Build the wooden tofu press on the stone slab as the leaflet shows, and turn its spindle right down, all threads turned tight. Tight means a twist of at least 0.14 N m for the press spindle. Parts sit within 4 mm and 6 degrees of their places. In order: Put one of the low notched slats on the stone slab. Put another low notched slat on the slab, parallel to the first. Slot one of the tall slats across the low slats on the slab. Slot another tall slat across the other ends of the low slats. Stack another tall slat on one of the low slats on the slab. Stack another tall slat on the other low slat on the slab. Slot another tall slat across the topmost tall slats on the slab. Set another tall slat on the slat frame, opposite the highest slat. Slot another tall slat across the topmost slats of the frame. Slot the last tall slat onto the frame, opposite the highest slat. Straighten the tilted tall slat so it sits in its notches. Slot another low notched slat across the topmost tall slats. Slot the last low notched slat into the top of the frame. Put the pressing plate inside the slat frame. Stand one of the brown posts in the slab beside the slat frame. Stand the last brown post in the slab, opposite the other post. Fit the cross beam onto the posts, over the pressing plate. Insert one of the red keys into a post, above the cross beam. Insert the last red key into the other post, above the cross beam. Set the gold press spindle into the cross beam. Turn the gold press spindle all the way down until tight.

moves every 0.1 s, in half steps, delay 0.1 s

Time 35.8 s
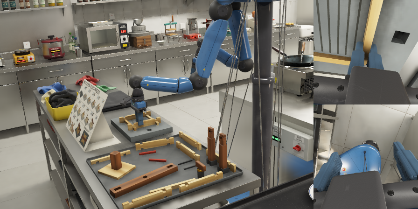C518 R560644825480597516561500579094e630618770 L466670682500600500542500409011e546616682

hold
hold
L500506500499502498516
L499504498
L499490498
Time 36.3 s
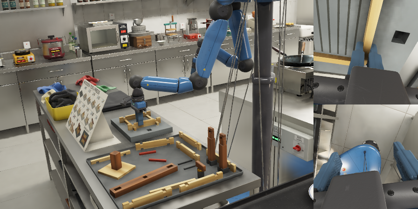C518 R560644825480597516561500579094e630618770 L466670682500600499542499409011e546615683

L499474498502498499500
L503460496500494500500
L511456490499486498500
L521462479497468499500
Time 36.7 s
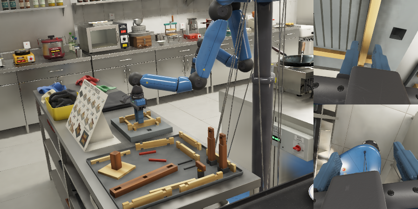C518 R559644825480597516561500579094e630618770 L467663681500600499545499411027e546616682

L531472468496448500500
L543488455495430498500
L550500446493416499500
L553506440491410500500
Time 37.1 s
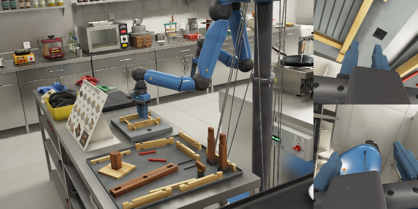C518 R560644825480597516561500579094e630618770 L474659673502600497579497439027e552617681

L555506439490408502500
L556504441490406502500
L556504441488406503500
L556506441489406505500
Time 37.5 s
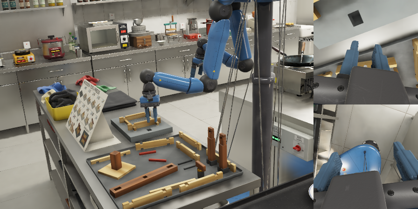C518 R560644825480597516561500579094e630618770 L487660659504600492600496506027e562619680

L556506441487406506500
L553506440486408507500
L553506440486408509500
L556504441487408510500
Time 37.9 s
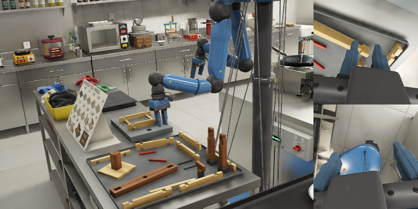C518 R560644825480597516561500579094e630618770 L499661646507599486571505570027e569620680

L556504441485408511500
L556506441484408512500
L553504440484408512500
L553504440483408515500
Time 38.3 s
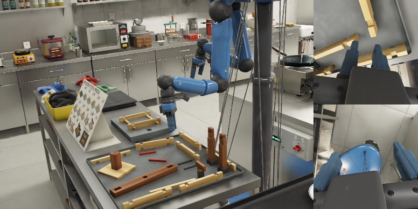C518 R560644825480597516561500579094e630618770 L511662633509598481508518598027e575621682

L556504441483410515500
L556506441482410517500
L555506439480410518500
L554504441481410520500
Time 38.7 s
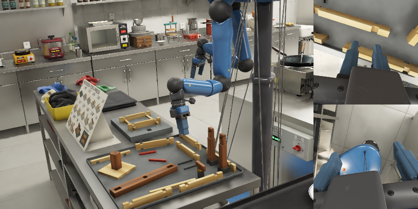C518 R560644825480597516561500579094e630618770 L524664619512596476441526576027e577621684

L554504441481410520500
L555504439479412521500
L553504440480414523500
L551504445480416523500
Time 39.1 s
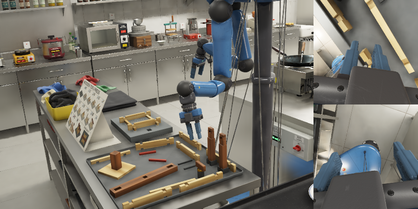C518 R560644825480597516561500579094e630618770 L536665606515595471403520517027e577621684

L549504448480422523500
L539502455483436519500
L530502466487452515500
L516500482493474508500
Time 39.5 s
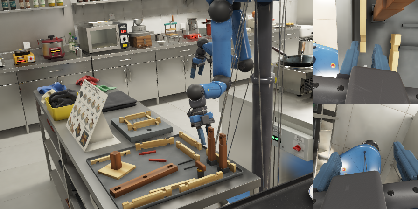C518 R560644825480597516561500579094e630618770 L546665595517593467408503462027e576621683

L504500494496492502500
hold
hold
hold
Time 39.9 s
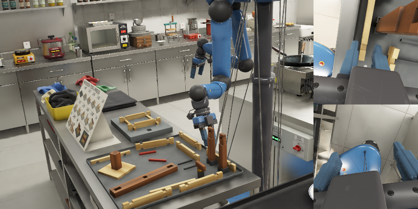C518 R560644825480597516561500579094e630618770 L547666594517593466411500455027e576621683

hold
L503510496
L504522494
L505528491
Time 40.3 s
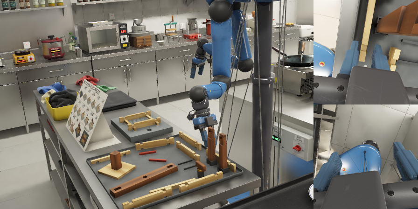C518 R560644825480597516561500579094e630618770 L547668593517593466411500455027e576621682

L507530490
L507528490
L506522493500500500473
L503512496
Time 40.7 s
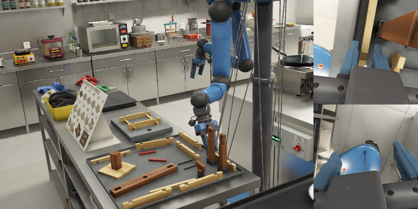C518 R560644825480597516561500579094e630618770 L549674591517593467411501455027e576621682

hold
hold
hold
hold
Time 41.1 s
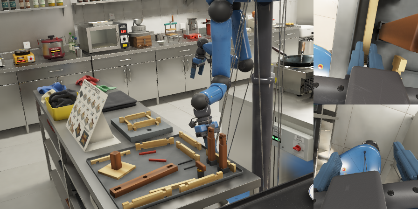C518 R560644825480597516561500579094e630618770 L549675591517593466411500455011e576621682

L500496500
L499484503
L496470506500498500500
L490462520501494502500
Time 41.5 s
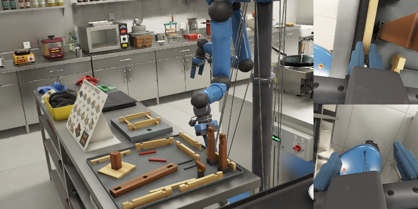C518 R560644825480597516561500579094e630618770 L548671592517593467411500455011e576621682

L478458537501490502500
L461460558501486502500
L445464576504484503500
L431470588502486504500
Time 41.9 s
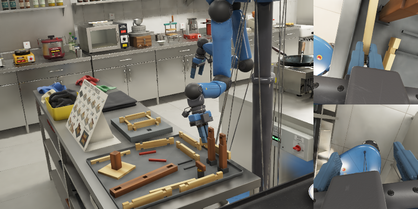C518 R560644825480597516561500579094e630618770 L540662604519593469416499446011e577621684

L418476594503488505500
L410482595503492505500
L406488593501496506500
L404492592502500508500
